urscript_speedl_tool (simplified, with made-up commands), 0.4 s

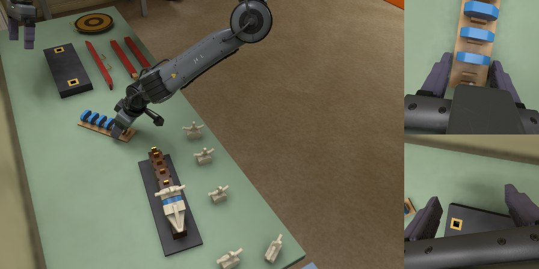R -606 599 1012, -22 91 -35, -76 7 65, 94. L -261 779 781, -46 87 20, 41 0 91, 60. Base. Camera 809, 0 72 69, 100 0 0

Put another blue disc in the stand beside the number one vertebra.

right: speedl(in_tool([0.000, 0.000, 0.000, 0.00, 0.00, 0.00]), a=5)
right: rq_move(0)
left: speedl(in_tool([-0.001, 0.000, 0.003, 0.00, 0.01, 0.00]), a=5)
left: rq_move(169)
set_base([0.000, 0.000, 0.000])
